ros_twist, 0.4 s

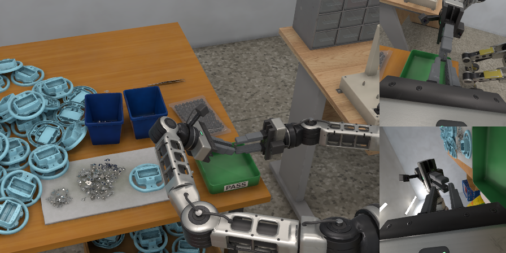R 488 272 132, 0 100 0, 0 0 -100, 26. L 488 304 129, 0 -87 -50, -100 0 0, 12. Camera -650 806 1304, 71 -24 -66, -30 -95 3

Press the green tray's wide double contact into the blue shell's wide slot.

right_twist: {linear: {x: 0.000, y: 0.000, z: 0.000}, angular: {x: 0.00, y: 0.00, z: 0.00}}
right_gripper: {position: 0.000}
left_twist: {linear: {x: 0.001, y: 0.002, z: 0.003}, angular: {x: 0.00, y: 0.00, z: 0.00}}
left_gripper: {position: 0.012}
